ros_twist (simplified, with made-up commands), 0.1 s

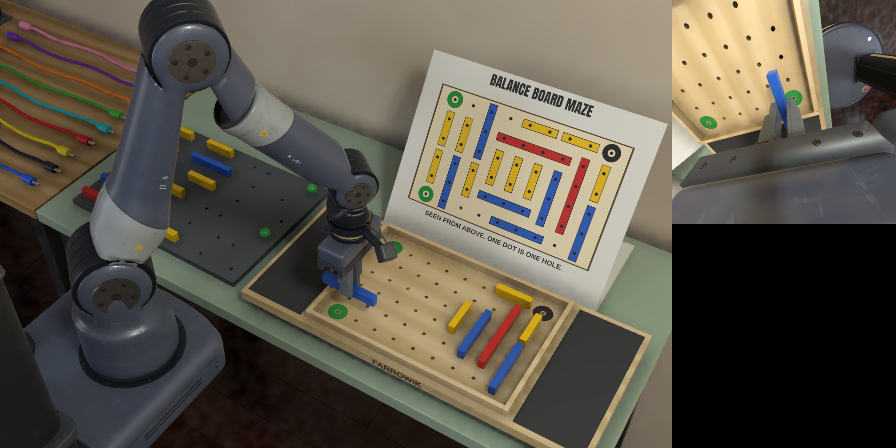R 338 -218 100, -1 1 -100, -100 0 1, 11. Base. Camera -458 -754 1130, 60 42 -68, 56 -83 -2

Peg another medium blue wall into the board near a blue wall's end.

twist: {linear: {x: -0.018, y: -0.234, z: 0.004}, angular: {x: 0.00, y: 0.00, z: 0.00}}
gripper: {position: 0.000}
cmd_vel: {linear: {x: 0.000, y: 0.000}, angular: {z: 0.00}}
